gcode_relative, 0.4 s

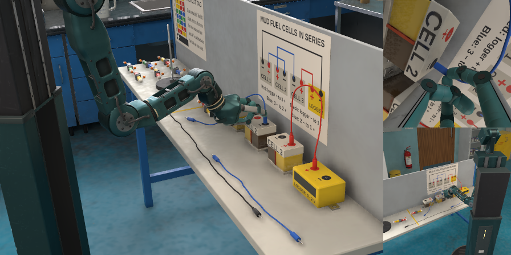R 480 313 112, 81 48 -34, 30 16 94, 14, tips 0 28 103, 7 4 149, -7 4 149. Base. Camera 603 -1206 743, -20 89 -40, 98 19 -7

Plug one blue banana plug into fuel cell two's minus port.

G91 G1 X0.1 Y0.3 Z-5.1 A0.0 B0.0 C0.0 S11.3
